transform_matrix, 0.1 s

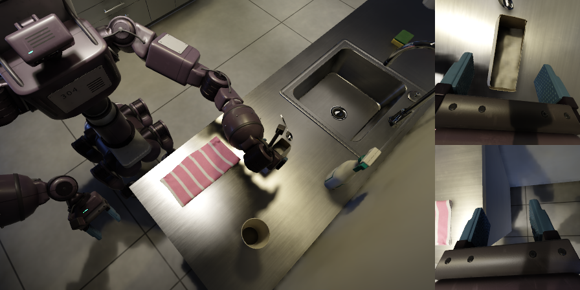R 603 -200 154, 75 7 -65, 9 -100 0, 60. L 777 375 121, -1 63 -77, 100 1 -1, 92. Camera 886 -2 925, -30 28 -91, 67 74 0
right matrix: 0.652 0.086 0.753 0.603 0.054 -0.996 0.067 -0.200 0.756 -0.003 -0.654 0.154; gripper: 0.060
left matrix: -0.005 1.000 -0.012 0.777 0.773 0.012 0.635 0.375 0.635 -0.006 -0.773 0.121; gripper: 0.092

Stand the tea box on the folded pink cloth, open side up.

right matrix: 0.652 0.086 0.754 0.603 0.054 -0.996 0.067 -0.200 0.757 -0.003 -0.654 0.154
left matrix: -0.006 1.000 -0.012 0.777 0.772 0.012 0.635 0.375 0.635 -0.005 -0.772 0.116
